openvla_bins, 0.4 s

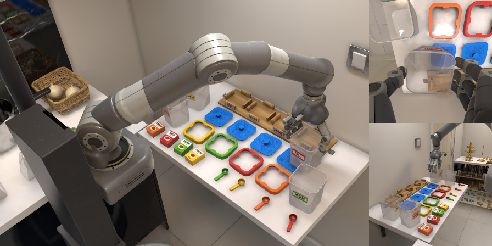R 425 51 1403, 12 73 67, -62 -48 63, 95, tips 0 -63 176, 30 56 178, 0 56 178, -30 56 178. Camera 1193, -11 -73 -67

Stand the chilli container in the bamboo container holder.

74 77 182 127 125 126 136 128 128 128 128 128 128 128 128 128 128 128 128
